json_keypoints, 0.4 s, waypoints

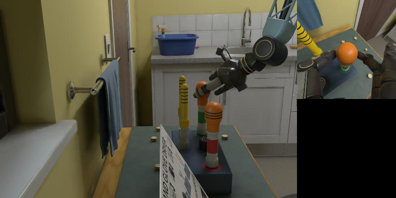R 641 -41 258, 50 -65 -58, -79 -62 1, 49, tips 0 -37 175, 30 107 171, 0 35 177, -30 95 176. Camera 1135 986 577, -25 -92 -29, -96 27 -3
{"arm": {"points": [581.0, 36.3, 327.0, 668.1, -20.0, 257.5, 613.7, -62.4, 257.9], "thumb": [0.0, -37.1, 174.8], "index": [30.3, 107.3, 170.8], "middle": [0.0, 35.3, 177.3], "ring": [-30.3, 94.7, 176.0]}}

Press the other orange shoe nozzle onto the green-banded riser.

{"arm": {"points": [578.5, 39.1, 329.0, 670.3, -13.5, 259.4, 606.6, -63.3, 260.0], "thumb": [0.0, -44.4, 175.8], "index": [30.3, 118.6, 162.5], "middle": [0.0, 41.2, 178.3], "ring": [-30.3, 115.3, 164.3]}}
